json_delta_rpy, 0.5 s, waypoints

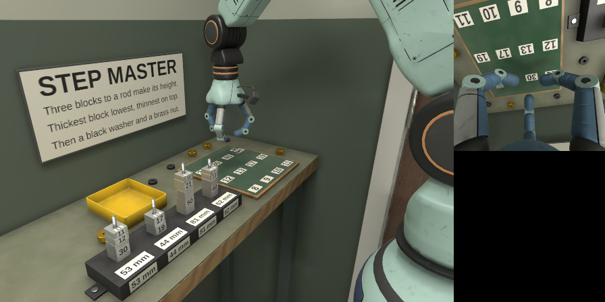R 446 -126 82, -1 0 -100, 65 76 0, 37, tips 0 -27 132, 23 13 132, -23 13 132. Base. Camera 12 482 354, 54 -75 -38, -82 -58 -1

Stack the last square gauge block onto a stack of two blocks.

{"arm": {"position": {"x": 39.5, "y": -94.2, "z": -45.2}, "rotation": {"roll": -0.3, "pitch": -0.6, "yaw": -30.0}, "thumb": {"thumb_x": 0.0, "thumb_y": 0.1, "thumb_z": 0.0}, "index": {"index_x": 0.2, "index_y": -0.5, "index_z": 0.2}, "middle": {"middle_x": 0.1, "middle_y": -0.1, "middle_z": 0.1}}, "base": {"forward": -0.1, "left": 0.1, "turn_left": 0.0}}
